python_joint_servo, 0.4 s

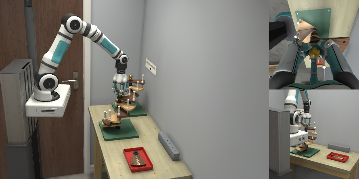R joints -27 20 110 0 50 73, 498 228 281, 0 0 -100, 69 -72 0, 16, tips 0 -16 144, 16 -6 144, 10 13 144, -10 13 144, -15 -5 144. Torso joints 799. Base. Camera 409 -1472 1017, 10 92 -38, 99 -8 7
arm.servo_j([-0.475, 0.352, 1.923, 0.006, 0.865, 1.282])
arm.gripper.move(0.016)
arm.move_thumb(0.000, -0.016, 0.144)
arm.move_index(0.016, -0.006, 0.144)
arm.move_middle(0.010, 0.013, 0.144)
arm.move_ring(-0.010, 0.013, 0.144)
arm.move_little(-0.015, -0.005, 0.144)
torso.move(0.799)
base.move(0.000, 0.000, 0.000)

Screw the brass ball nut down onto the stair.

arm.servo_j([-0.477, 0.350, 1.921, -0.001, 0.865, 2.133])
arm.gripper.move(0.001)
arm.move_thumb(0.000, 0.007, 0.127)
arm.move_index(-0.018, 0.006, 0.115)
arm.move_middle(-0.011, -0.014, 0.115)
arm.move_ring(0.012, -0.014, 0.116)
arm.move_little(0.017, 0.007, 0.116)
